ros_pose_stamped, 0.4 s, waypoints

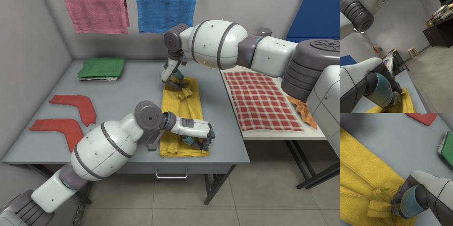R 875 -53 821, 15 -54 -83, 5 84 -54, 0, tips 21 48 154, 31 65 156, 6 61 154. L 542 -130 808, 0 -42 -91, 0 91 -42, 0, tips 21 -44 154, 31 -61 154, 6 -60 154. Base. Head 0 49. Camera 224 0 1354, 66 0 -75, 0 -100 0
right_pose: {position: {x: 0.8755, y: -0.0531, z: 0.8213}, orientation: {x: 0.004, y: 0.957, z: -0.280, w: 0.077}}
right_gripper: {position: 0.0000}
right_thumb: {thumb_x: 0.0213, thumb_y: 0.0478, thumb_z: 0.1543}
right_index: {index_x: 0.0309, index_y: 0.0647, index_z: 0.1555}
right_middle: {middle_x: 0.0063, middle_y: 0.0613, middle_z: 0.1544}
left_pose: {position: {x: 0.5419, y: -0.1299, z: 0.8084}, orientation: {x: 0.002, y: 0.977, z: -0.215, w: 0.000}}
left_gripper: {position: 0.0000}
left_thumb: {thumb_x: 0.0207, thumb_y: -0.0441, thumb_z: 0.1539}
left_index: {index_x: 0.0309, index_y: -0.0607, index_z: 0.1542}
left_middle: {middle_x: 0.0061, middle_y: -0.0598, middle_z: 0.1539}
base: {forward: 0.0000, left: 0.0000, turn_left: 0.000}
head: {pan: -0.001, tilt: 0.849}

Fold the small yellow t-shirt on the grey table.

right_pose: {position: {x: 0.8757, y: -0.0519, z: 0.8228}, orientation: {x: -0.001, y: 0.971, z: -0.224, w: 0.080}}
right_gripper: {position: 0.0004}
right_thumb: {thumb_x: 0.0218, thumb_y: 0.0484, thumb_z: 0.1517}
right_index: {index_x: 0.0298, index_y: 0.0687, index_z: 0.1545}
right_middle: {middle_x: 0.0057, middle_y: 0.0723, middle_z: 0.1544}
left_pose: {position: {x: 0.5418, y: -0.1292, z: 0.8103}, orientation: {x: 0.002, y: 0.986, z: -0.169, w: 0.000}}
left_gripper: {position: 0.0005}
left_thumb: {thumb_x: 0.0221, thumb_y: -0.0471, thumb_z: 0.1514}
left_index: {index_x: 0.0297, index_y: -0.0708, index_z: 0.1547}
left_middle: {middle_x: 0.0060, middle_y: -0.0698, middle_z: 0.1539}
